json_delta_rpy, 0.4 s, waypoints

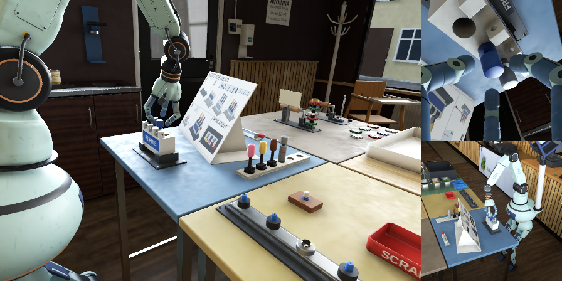R 373 92 138, 2 38 -92, -30 88 36, 42, tips 0 -29 146, 25 15 146, -25 15 146. Base. Camera -114 -675 378, 65 69 -33, 74 -67 4

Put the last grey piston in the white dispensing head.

{"arm": {"position": {"x": 0.8, "y": -67.1, "z": 26.9}, "rotation": {"roll": -1.1, "pitch": 0.2, "yaw": -4.8}, "thumb": {"thumb_x": 0.0, "thumb_y": -0.1, "thumb_z": 0.0}, "index": {"index_x": -0.3, "index_y": 0.0, "index_z": 0.0}, "middle": {"middle_x": -0.6, "middle_y": 0.4, "middle_z": 0.0}}, "base": {"forward": -0.6, "left": 0.4, "turn_left": 0.0}}
